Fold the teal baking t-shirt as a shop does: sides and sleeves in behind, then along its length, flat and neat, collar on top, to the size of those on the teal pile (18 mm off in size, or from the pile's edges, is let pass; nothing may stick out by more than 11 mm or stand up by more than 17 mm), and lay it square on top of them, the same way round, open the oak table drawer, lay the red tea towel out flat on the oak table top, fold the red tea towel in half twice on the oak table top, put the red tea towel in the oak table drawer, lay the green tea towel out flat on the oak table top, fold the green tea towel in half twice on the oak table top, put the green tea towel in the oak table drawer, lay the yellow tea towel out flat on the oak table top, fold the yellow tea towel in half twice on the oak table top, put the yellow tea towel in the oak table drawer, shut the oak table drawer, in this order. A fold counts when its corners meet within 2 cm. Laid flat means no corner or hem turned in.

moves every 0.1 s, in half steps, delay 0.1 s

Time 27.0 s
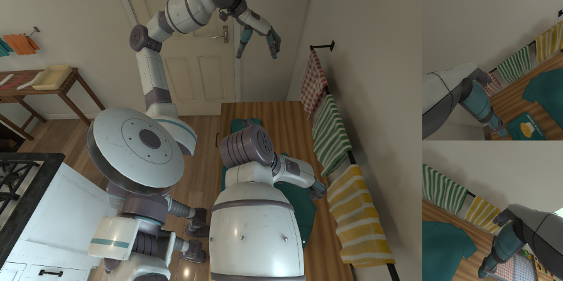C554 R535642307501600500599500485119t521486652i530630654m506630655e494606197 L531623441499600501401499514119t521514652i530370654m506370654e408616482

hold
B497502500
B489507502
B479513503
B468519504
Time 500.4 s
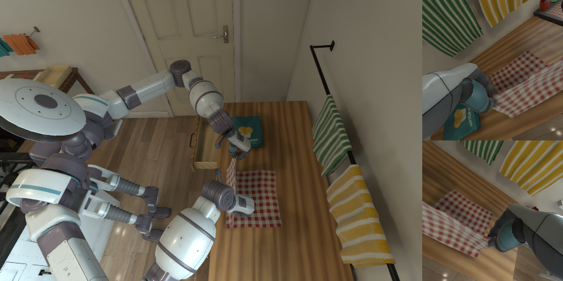C554 R501722315475597503597525492000t521551653i529566656m505564654e414667227 L504724383475597503404475509000t522449652i530431654m506434652e439668486

R553562499501500503500 L552560498499500502500
R553556499502500501500 L552556498501500503500
R552556498501500503500 L550556496501500503500
R552554498 L551552495499500502500
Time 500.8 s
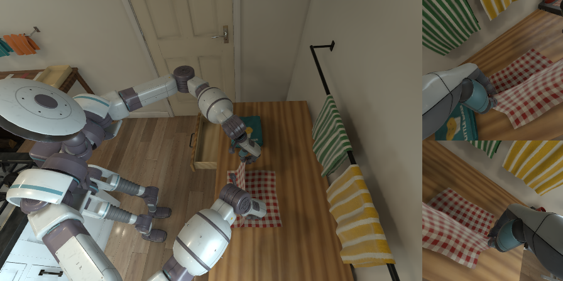C554 R513734315473596503596527492000t521551653i529566656m505564654e420673233 L515736383472596503404472508000t522449652i530431654m506434652e443674480

R554550497499500502500e527516536 L553550496499500502500e517516466
R554550497499500502500e527514536 L552548498501500503500
R553548499501500503500 L551548495
R552550498 L551552495501500503500
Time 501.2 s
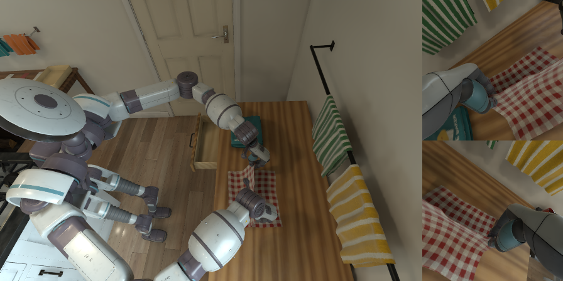C554 R524745314470595503595530492000t520551653i529566656m505564654e426677241 L527746382469595503405469509000t522449652i530431654m506434652e446678472

R554548497500500500500 L553548496
R553550496501500503500 L549548494499500502500
R546546499 L544544495499500502500
R540538497500500500500 L538540496e514512459
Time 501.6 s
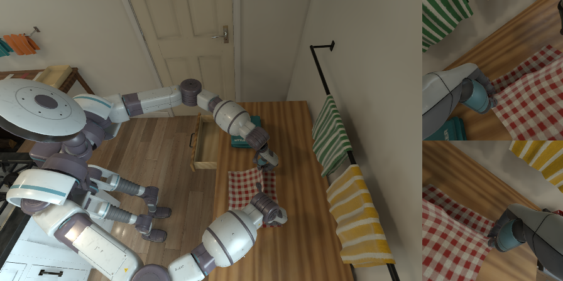C554 R535756313466594504594534492000t520551653i529566656m505564654e432683251 L537757381466594503406466508000t522449652i530431654m506434652e450683463

R530528498 L530528498500500500500
R520518499500502500500 L520518499
R510510499 L508510498
R503504499498500499500
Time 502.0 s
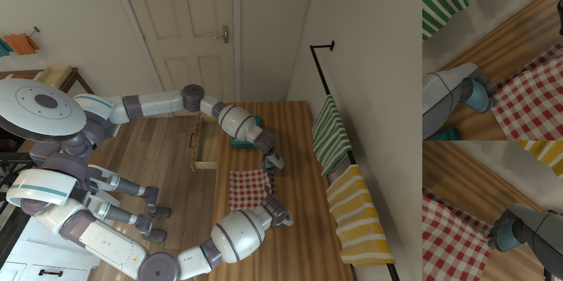C554 R542763313465594504593535492000t520551653i529566656m505564654e436686259 L544764380465594503407465508000t522449652i529431654m506434652e452686455

hold
hold
hold
hold
